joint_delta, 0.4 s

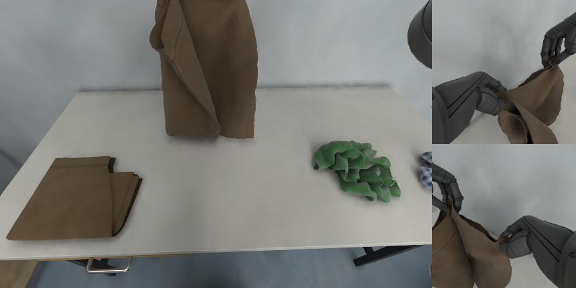R joints 123 12 -102 43 116 -68 34, 663 -38 1277, -4 38 -93, 99 10 -1, 0, tips 13 41 101, 19 49 106, 2 46 105, -10 41 102, -23 43 92. L joints 127 18 -114 42 134 -67 17, 663 103 1277, -8 -37 -93, -98 21 0, 0, tips 9 -42 100, 19 -49 105, 3 -52 106, -10 -46 103, -23 -46 92. Torso joints 701. Base. Head 0 49. Camera 134 0 1368, 66 0 -75, 0 -100 0

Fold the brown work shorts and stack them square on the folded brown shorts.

R500500500501500500500500t506529479i498476488m502490494r500500500l500500500 L501500500500500499500500t508474481i498521489m501514493r500502499l500499500 B500500500
